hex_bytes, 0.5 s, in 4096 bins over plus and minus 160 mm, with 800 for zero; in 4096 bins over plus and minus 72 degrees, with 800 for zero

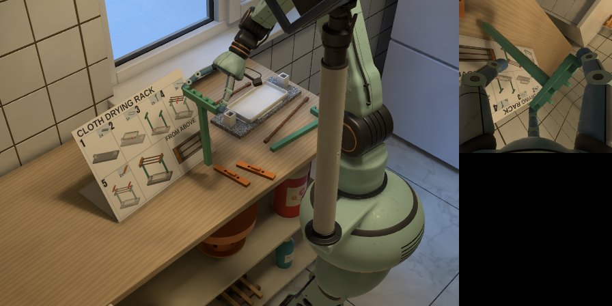R -55 991 1314, -52 68 -52, -47 -74 -49, 130, tips 0 -59 149, 73 35 147, -72 34 147. Base. Camera 1289, 0 67 74, 100 0 0

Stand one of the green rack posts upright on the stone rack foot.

4F851838E8088247EE2F3800800800800800800800800800800800800
